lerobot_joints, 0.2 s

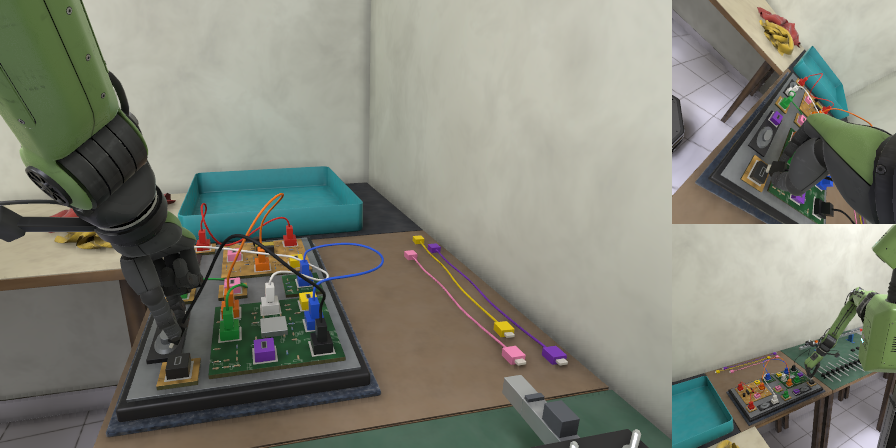R joints -59 82 115 -16 46, 282 -386 99, 5 -23 -97, 82 57 -10, 7, tips 16 31 124, 15 62 125, 6 45 62, -10 43 56. Torso joints 811. Base. Camera -30 -741 359, 85 42 -32, 44 -90 -1
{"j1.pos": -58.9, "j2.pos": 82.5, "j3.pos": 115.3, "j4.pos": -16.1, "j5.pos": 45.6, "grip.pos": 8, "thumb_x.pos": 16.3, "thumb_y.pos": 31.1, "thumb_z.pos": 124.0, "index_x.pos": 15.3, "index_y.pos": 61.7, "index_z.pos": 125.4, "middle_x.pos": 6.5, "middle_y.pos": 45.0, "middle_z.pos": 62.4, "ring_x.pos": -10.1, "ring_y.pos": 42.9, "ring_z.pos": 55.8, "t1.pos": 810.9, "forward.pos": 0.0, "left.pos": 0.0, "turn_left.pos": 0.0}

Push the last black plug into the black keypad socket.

{"j1.pos": -58.6, "j2.pos": 81.7, "j3.pos": 109.2, "j4.pos": -3.7, "j5.pos": 47.0, "grip.pos": 0, "thumb_x.pos": 16.6, "thumb_y.pos": 38.5, "thumb_z.pos": 122.1, "index_x.pos": 16.4, "index_y.pos": 53.4, "index_z.pos": 123.2, "middle_x.pos": 6.4, "middle_y.pos": 44.8, "middle_z.pos": 62.6, "ring_x.pos": -10.0, "ring_y.pos": 42.8, "ring_z.pos": 55.9, "t1.pos": 811.5, "forward.pos": -0.3, "left.pos": 0.0, "turn_left.pos": 0.0}
